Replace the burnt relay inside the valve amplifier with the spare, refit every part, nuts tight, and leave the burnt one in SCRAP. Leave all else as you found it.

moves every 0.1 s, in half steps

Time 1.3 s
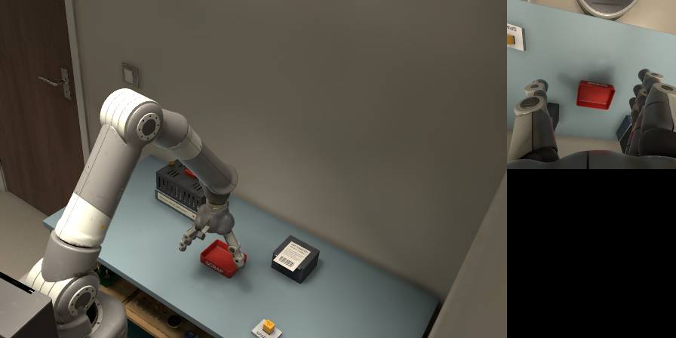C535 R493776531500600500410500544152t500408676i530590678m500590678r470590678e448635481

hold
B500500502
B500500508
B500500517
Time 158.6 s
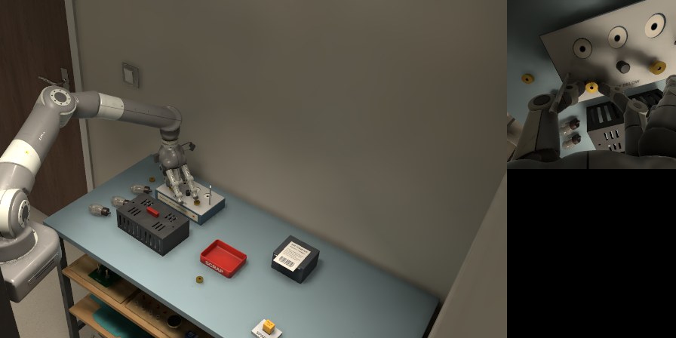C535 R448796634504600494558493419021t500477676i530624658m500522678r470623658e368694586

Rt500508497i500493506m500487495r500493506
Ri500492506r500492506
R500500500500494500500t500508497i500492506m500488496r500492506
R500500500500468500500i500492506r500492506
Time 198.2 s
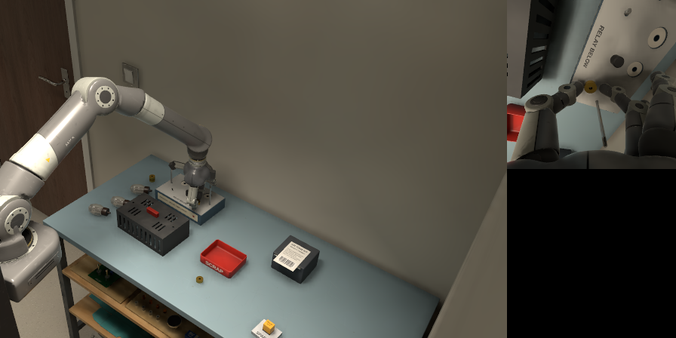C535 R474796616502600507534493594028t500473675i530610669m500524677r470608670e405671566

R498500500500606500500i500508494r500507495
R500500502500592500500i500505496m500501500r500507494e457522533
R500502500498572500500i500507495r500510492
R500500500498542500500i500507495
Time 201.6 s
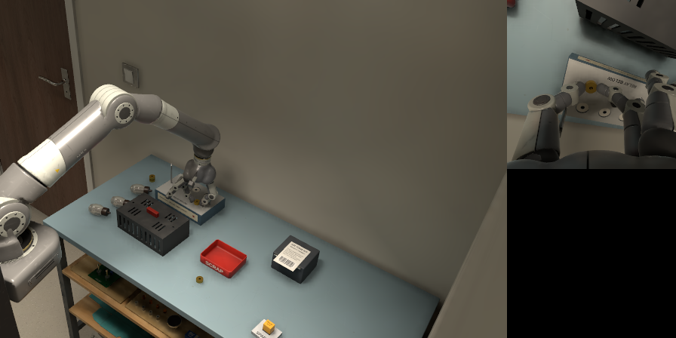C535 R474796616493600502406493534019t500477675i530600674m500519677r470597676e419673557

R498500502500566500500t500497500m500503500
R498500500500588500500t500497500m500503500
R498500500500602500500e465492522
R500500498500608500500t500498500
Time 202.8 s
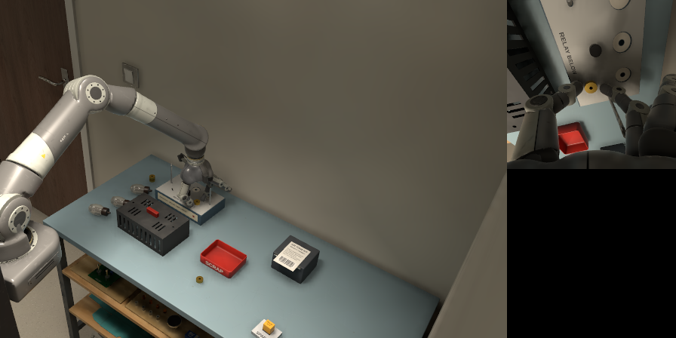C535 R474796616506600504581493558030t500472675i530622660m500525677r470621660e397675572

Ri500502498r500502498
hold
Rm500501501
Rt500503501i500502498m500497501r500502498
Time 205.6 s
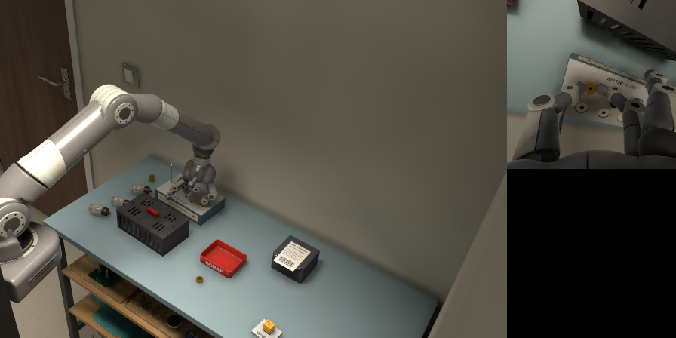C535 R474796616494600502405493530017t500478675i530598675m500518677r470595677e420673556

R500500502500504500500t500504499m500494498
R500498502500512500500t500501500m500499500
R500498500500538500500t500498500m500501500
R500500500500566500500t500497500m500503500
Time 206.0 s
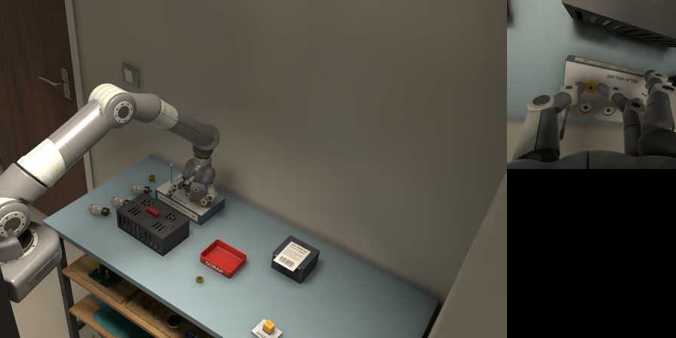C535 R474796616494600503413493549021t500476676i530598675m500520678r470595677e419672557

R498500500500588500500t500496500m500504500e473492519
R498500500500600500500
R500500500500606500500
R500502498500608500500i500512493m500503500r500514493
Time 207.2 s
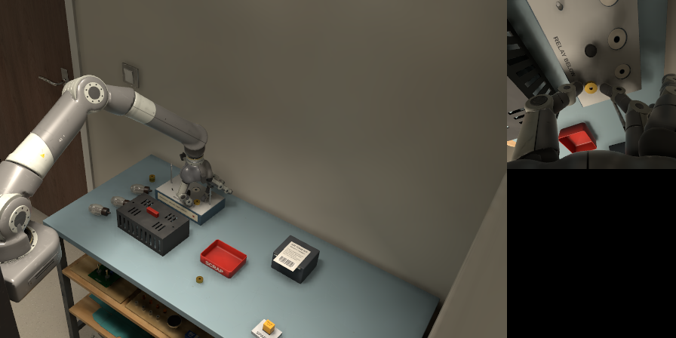C535 R474796616506600504584493553030t500472675i530621660m500525678r470620661e396675573

Rr500500499
Ri500502498r500503497
Rt500503500i500504497m500496500r500504496
Rt500504500
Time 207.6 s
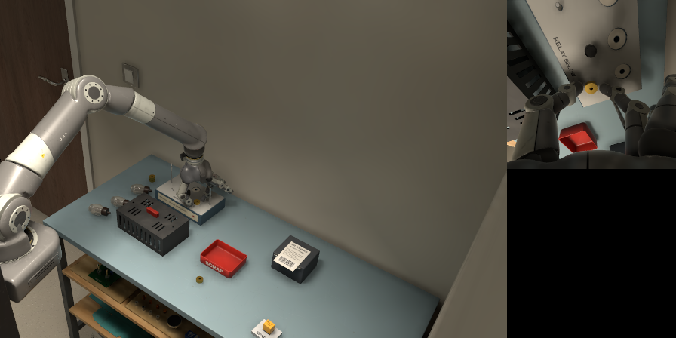C535 R473796616506600504584493553027t500473675i530624658m500524678r470623658e396675573

Rm500495500
Rt500504500m500495500
Rt500504500m500495500
Rm500501500
Rt500501500m500496499r500499501
Rt500505498i500497503m500489496r500495504
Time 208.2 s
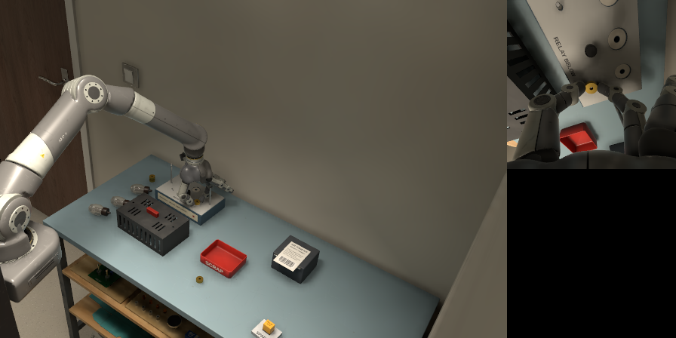C535 R473796616506600504584493553020t500477676i530625657m500520678r470624657e396675573

Rt500509496i500493506m500482493r500493506
Rt500510496i500491507m500482493r500492506
R500500500500494500500t500511496i500492506r500492506
R500500500500468500500i500492506r500492506
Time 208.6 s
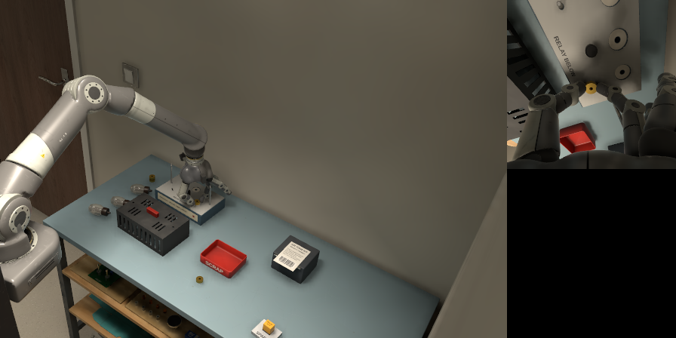C535 R474796616506600504582493557017t500478675i530615665m500518678r470615665e396675573

R500500500500440500500i500492505r500492505e520488485
R500500498500416500500i500492505r500492505
R500498500500402500500t500510497i500492505r500492505
R502498500500396502500i500492505r500492505
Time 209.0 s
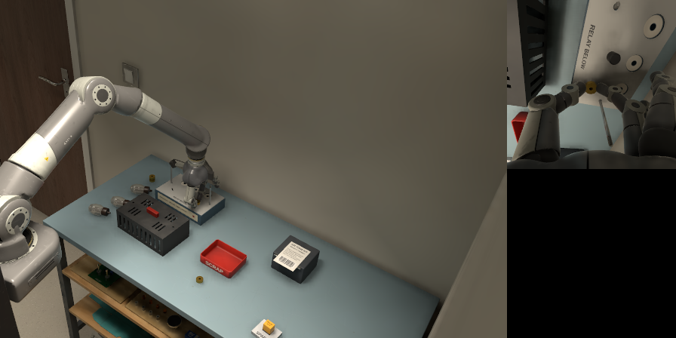C535 R473796616502600507529493596017t500478675i530605671m500518678r470605671e403671567

R502498500500394500500i500492505r500492504
R500500500500396500500i500494503r500491504e538496473
R500500500500396500500
R500500500500396500500
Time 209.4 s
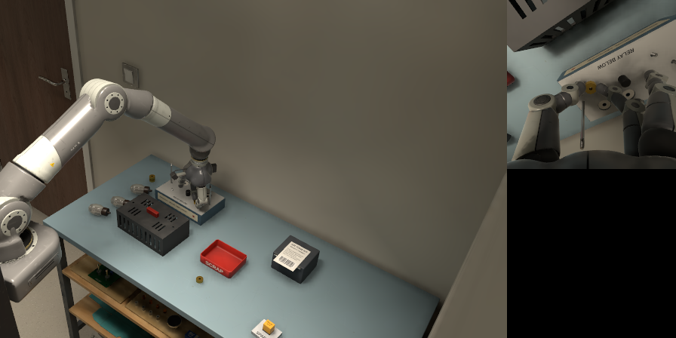C535 R473796616497600506451493587017t500478675i530598675m500518678r470595675e412671561

R502498500500396502500t500511496i500497501
R500498500500404502500e528512486
R500500500500416500500
R500496502500446500500
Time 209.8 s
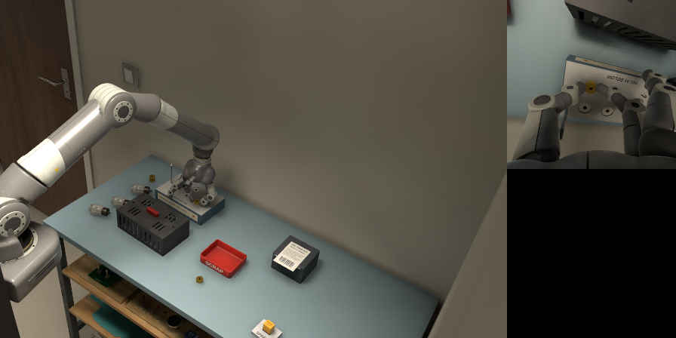C535 R473796616494600502407493536017t500478675i530595676m500518678r470595676e418672557

R500492500500476500500
R500488500500492500500
R500486500
R500490500
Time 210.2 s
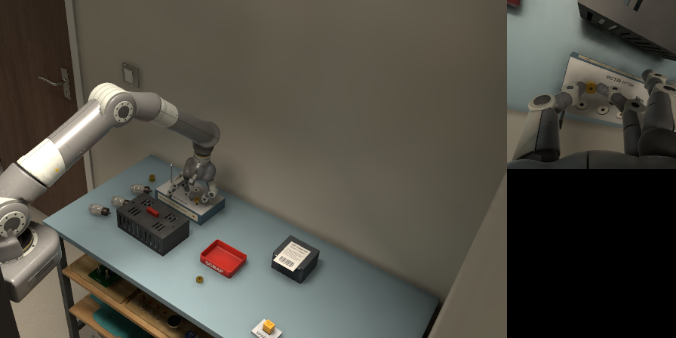C535 R474794616493600502405493530017t500478675i530595676m500518678r470595676e419672556

R500496500
hold
hold
R501480494
R502458484500502500500
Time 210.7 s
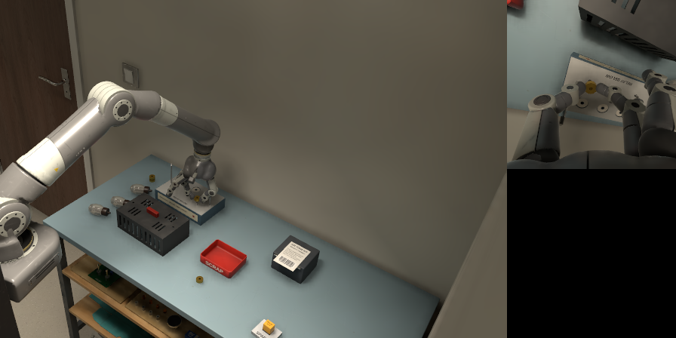C535 R474791615493600502405493530017t500478675i530595676m500518678r470595676e418670556

R506446452502510500500
R511450417500516500500
R514468391500518500500
R516490381500520502500
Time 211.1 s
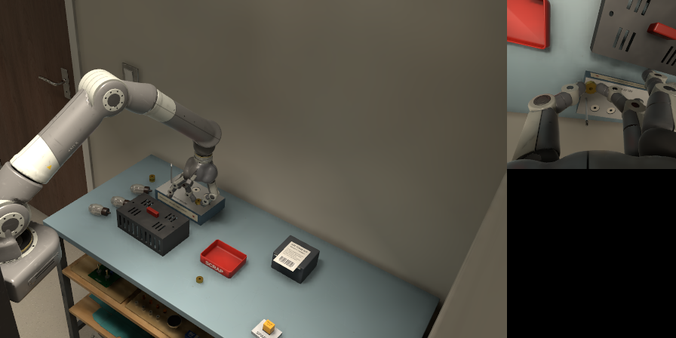C535 R476782596494600503409493541017t500478675i530595676m500518678r470595676e417657546

R516506377500522502500e502462452
R516512379498522500500
R514518379498522500500
R516524379500520502500
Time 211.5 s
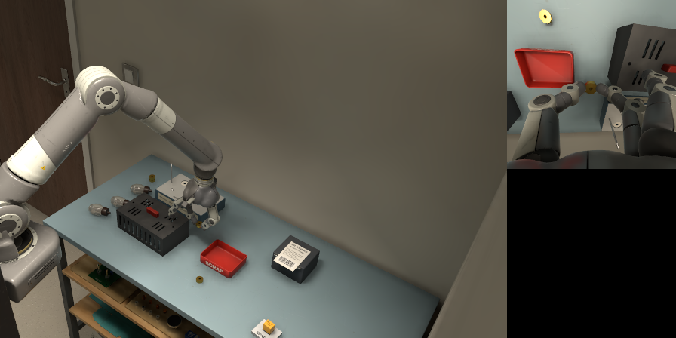C535 R479785570495600504417493556017t500478675i530595676m500518678r470595676e418650535

R518530377500520502500
R516532381498522500500
R513536387498520500500
R511538399500518500500
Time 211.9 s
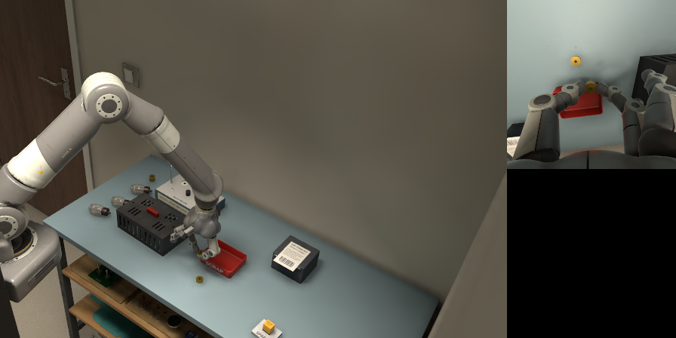C535 R483793544495600505427493568017t500478675i530595676m500518678r470595676e424649525

R510534425500514500500
R506528452498508500500
R503514480
hold
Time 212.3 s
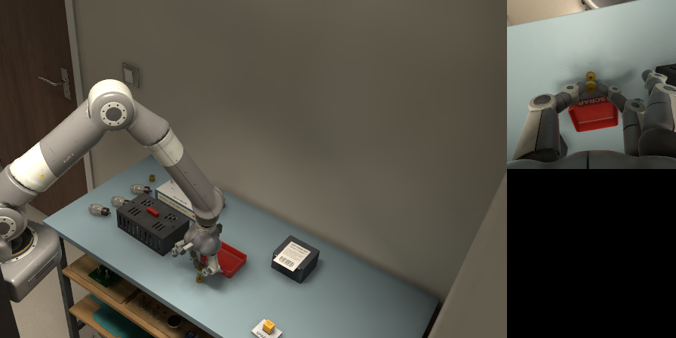C535 R484798535495600505431493572017t500478675i530595676m500518678r470595676e428651520

R500500500500500500500
hold
hold
hold
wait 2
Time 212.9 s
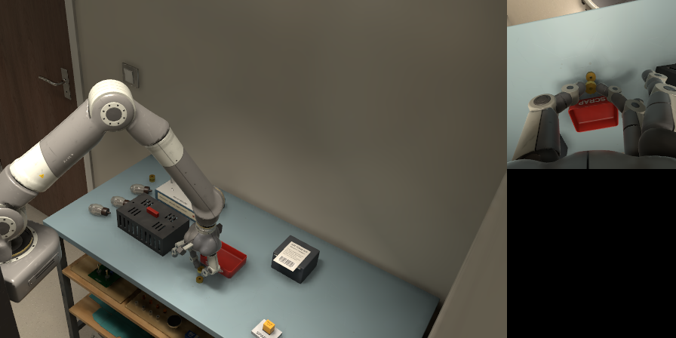C535 R484798535495600505431493572017t500478675i530595676m500518678r470595676e428651520

R498514502
R496528501e511514509
R496534501e513518510
R498530502e513518506
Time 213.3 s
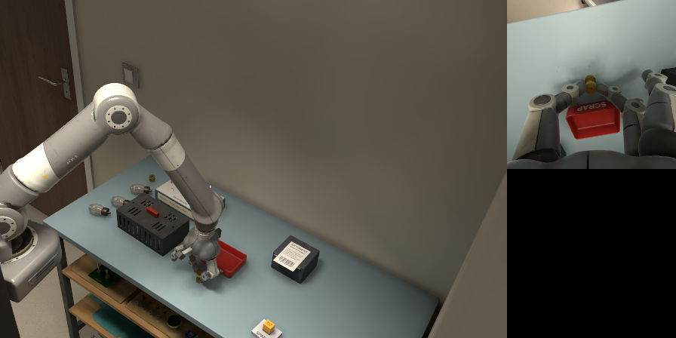C535 R484804535495600505431493572017t500478675i530595676m500518678r470595676e430654521

R498522500e512514502
R500514500e508508501
Re504504501
R500502500
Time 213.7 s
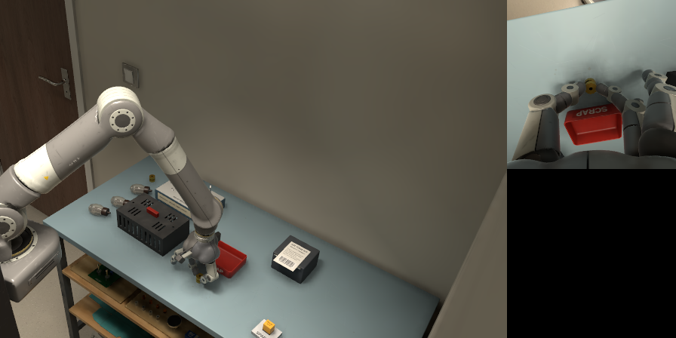C535 R484807535495600505431493572017t500478675i530595676m500518678r470595676e432656522

hold
hold
Rt500506498m500492497
Rt500501500m500499500
Rt500498500m500501500
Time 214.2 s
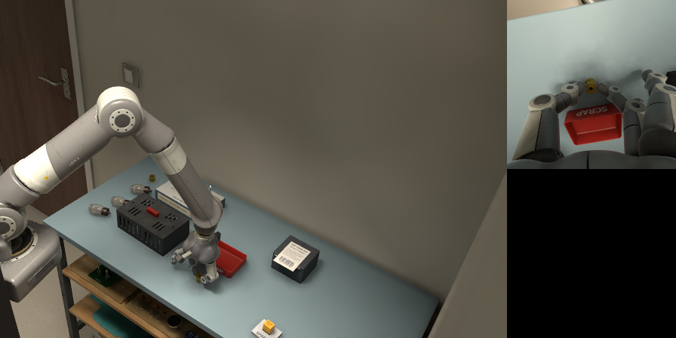C535 R484807535495600505431493572019t500477676i530595676m500520678r470595676e432656522

Rt500497500m500502500
Rt500496500m500503500
Rt500496500i500502499m500504500r500502499
Rt500498500i500507497m500504500r500507497
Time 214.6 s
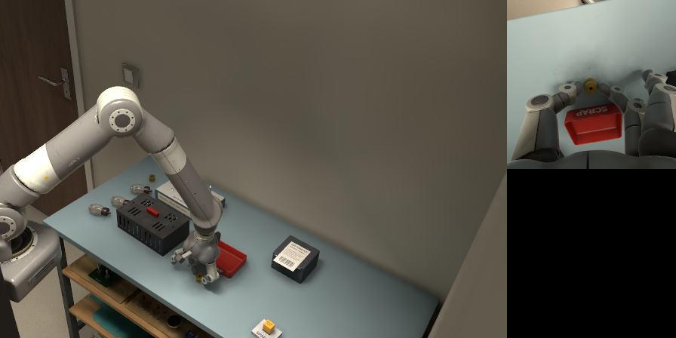C535 R484807535495600505431493572027t500473676i530596676m500523678r470596675e432656522

Rt500499500i500516491m500503500r500518490
Rt500499500i500519489m500502500r500520488
Ri500516489r500519488
R500488500i500513490m500501500r500513491
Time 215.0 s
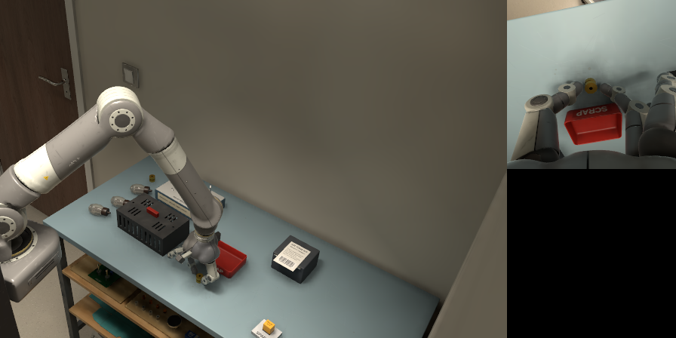C535 R484806535495600505431493572030t500472676i530616664m500525678r470619662e432656522

R500464500i500509493r500507494
R497436508500504500500i500506495r500503497
R493414521500510500500r500502498
R489412553500522500500i500502498r500505496
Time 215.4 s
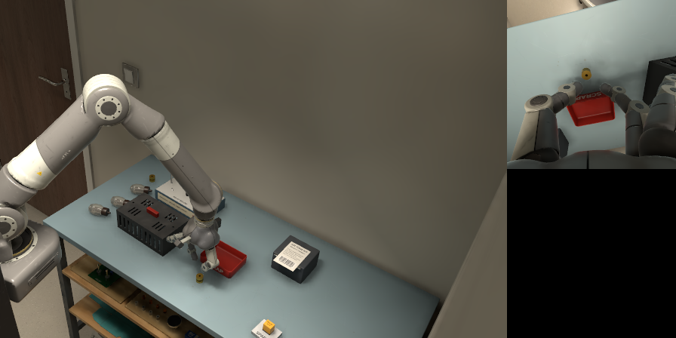C535 R483791539496600506435493576031t500472676i530622659m500526678r470621660e425648521

R482428588498538502500
R476446618496548501500r500503497e440488571
R473464630496552501500e443502577
R473476632498554500500e452512574
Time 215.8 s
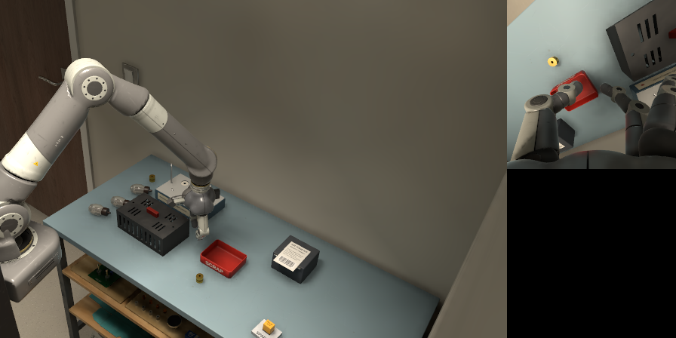C535 R478780564498600505467495594031t500472676i530623659m500526678r470625657e412644534

R473484630498556500500
R473488632498556500500
R472494634500556500500
R472498634500556498500
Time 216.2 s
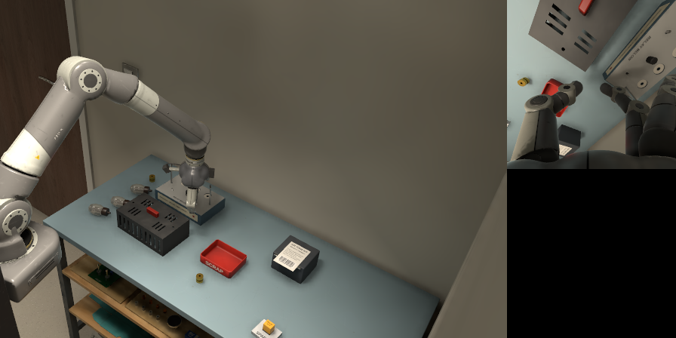C535 R472778593500600504510496599031t500472676i530623659m500526678r470625657e403650550

R473502632500556498500
R473508630502554498500
R473512626502552498500e465564568
R478514606502544498500
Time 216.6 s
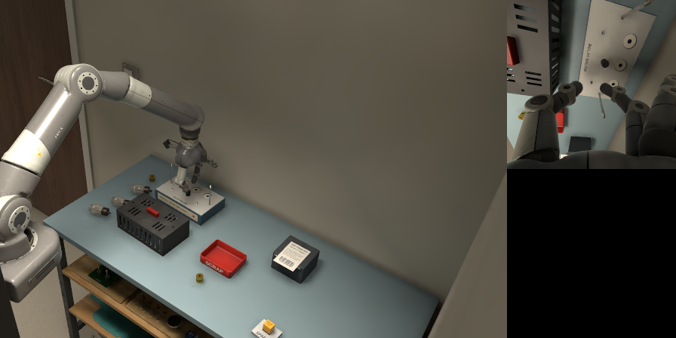C535 R466780621502600503549496587031t500472676i530623659m500526678r470625657e395663566

R484518575502532498500
R493514539502518500500
R498506514
hold
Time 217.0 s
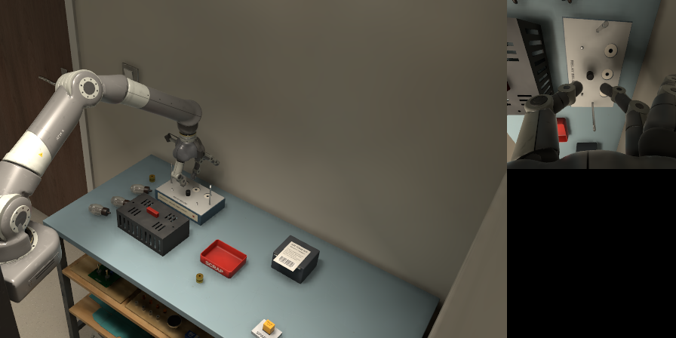C535 R464782629503600503559496581031t500472676i530623659m500526678r470625657e393670571

R500500498502500498500
hold
hold
hold
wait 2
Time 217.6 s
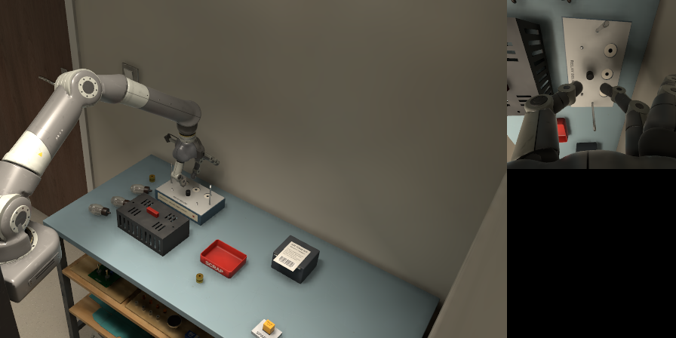C535 R464782629503600504559495581031t500472676i530623659m500526678r470625657e392669571

R502518500t500501500m500499500
R502538500
R502552500
R500552500
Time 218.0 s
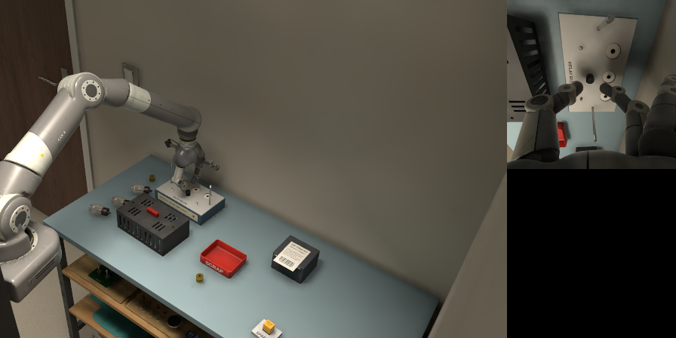C535 R465789629503600504559495581029t500473676i530623659m500525678r470625657e394673573

R500542500
R500526500
R500512498
R500504498
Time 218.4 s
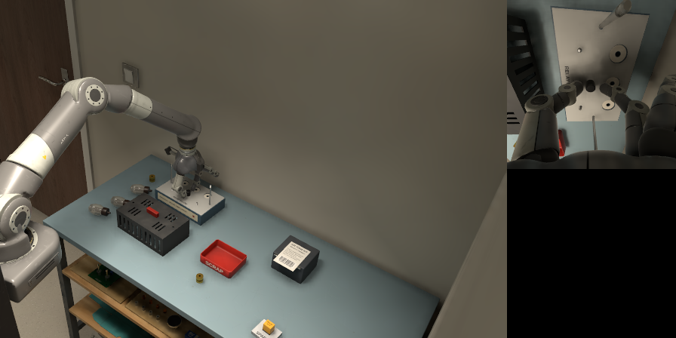C535 R464796629503600504559495581029t500473676i530623659m500525678r470625657e395677574

hold
hold
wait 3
Rt500508500i500502498m500491500
Rt500502500m500497499
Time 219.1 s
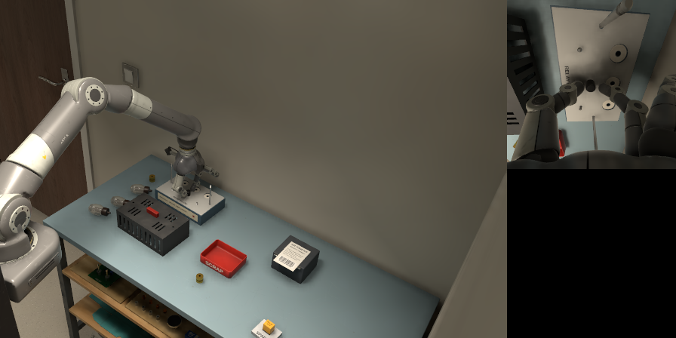C535 R465796629503600504559495581022t500476676i530623659m500521678r470625657e395677574

Rt500508498i500499500m500488496r500496504
Rt500505500i500502498m500495500r500500501
Rm500498501
Rt500503499m500497499
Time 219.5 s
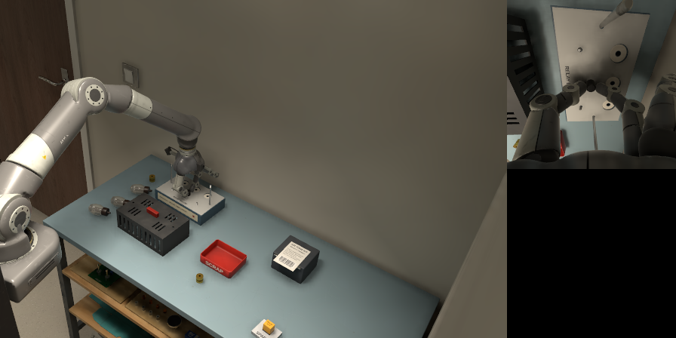C535 R464796629503600504559495581015t500479676i530621661m500518678r470624658e395677574

Rt500509496i500500499m500485493r500497503
Rt500516492i500496503m500475487r500493506
R500494500i500493505m500475488r500490508
R500482500t500517493i500495504m500474488r500491507
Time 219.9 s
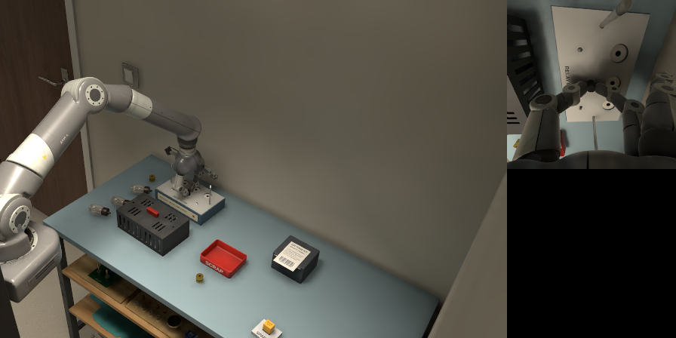C535 R465795629503600504559495581012t500481674i530611668m500516676r470616665e395677574

R500466500i500497502r500492506
R500452500t500516494i500499500r500493505
R500432500i500499501
R500406500i500496502r500498501
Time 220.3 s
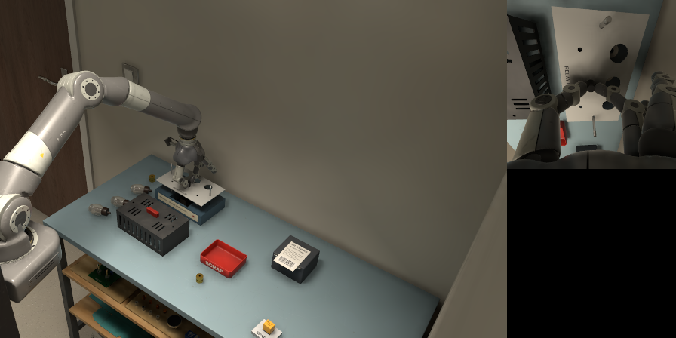C535 R465783629504600504559494581012t500481675i530609670m500515677r470608670e394671571

R500390500500500502500i500494503r500499500e482456482
R500386500i500496502r500498501
R507400495i500495503r500495503
R522420483i500494503r500494503
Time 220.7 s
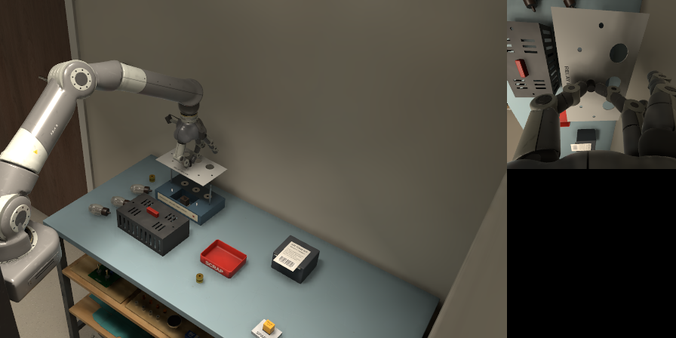C535 R466760628503600505559494581011t500481675i530602673m500515677r470604672e391661566

R551446464
R584468444
R604492427i500497501r500496502
R611510424500500500500
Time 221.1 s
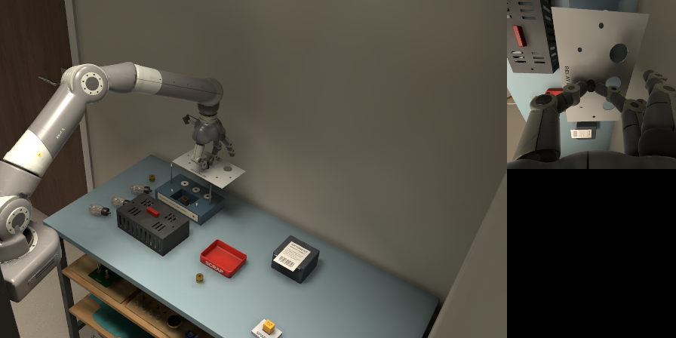C535 R485755615503600504559495581011t500481675i530596676m500515677r470599674e400660561

R609526426i500498501r500496502
R602542427
R596560432e569552485
R589576437500500498500r500498501
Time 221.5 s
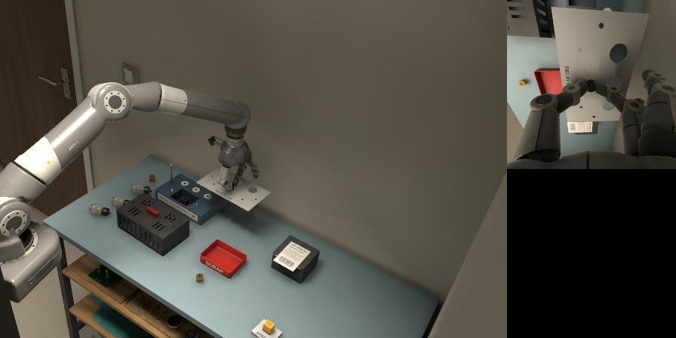C535 R507766600502600504559496581011t500481675i530595676m500515677r470597676e417670557

R576592447
R560608459
R540618473
R520622488
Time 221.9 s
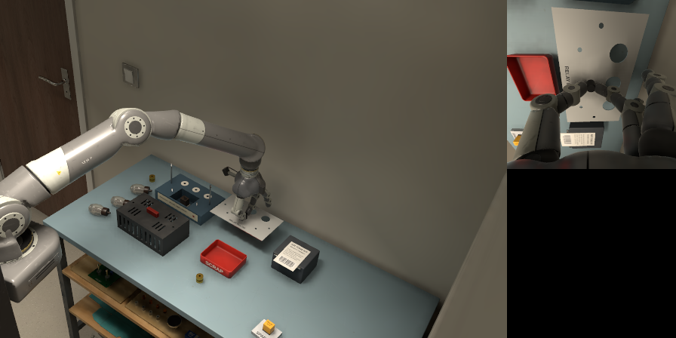C535 R518790592502600504559496581011t500481675i530595676m500515677r470595676e430686554

R506608499
R500584502
R498556502
R498534502
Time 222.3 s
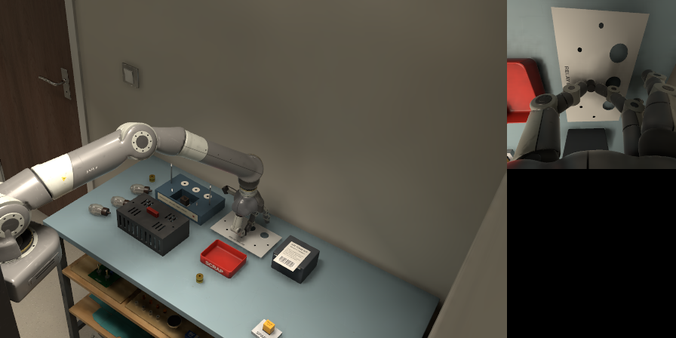C535 R519807591503600504559495581011t500481675i530595676m500515677r470595676e433697554

R498518502
hold
hold
hold
hold
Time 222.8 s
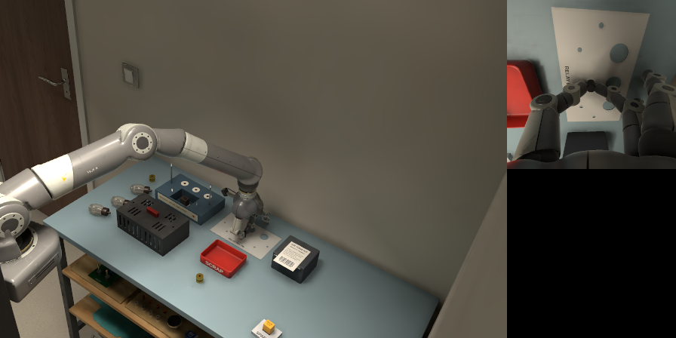C535 R519809592503600504559495581011t500481675i530595676m500515677r470595676e433698555

hold
hold
hold
R498498502
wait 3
R500500500t500512495m500480491
Rt500504499m500493498
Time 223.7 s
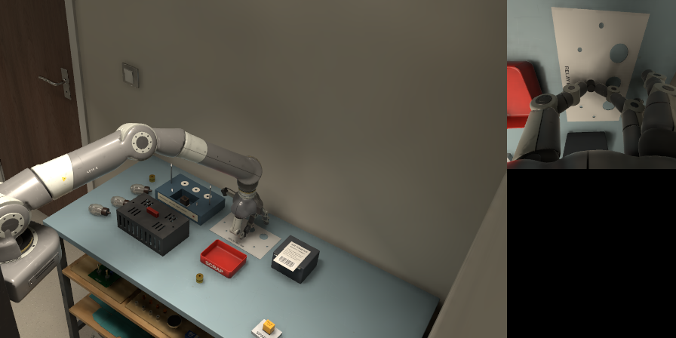C535 R518809592503600504559495581012t500481675i530595676m500515677r470595676e433698555

Rt500499500m500501500
Rt500498500m500502500
Rt500497500m500503500
Rt500496500m500503500
Rt500491500i500514492m500509500r500514492
Rt500493500i500522487r500517491
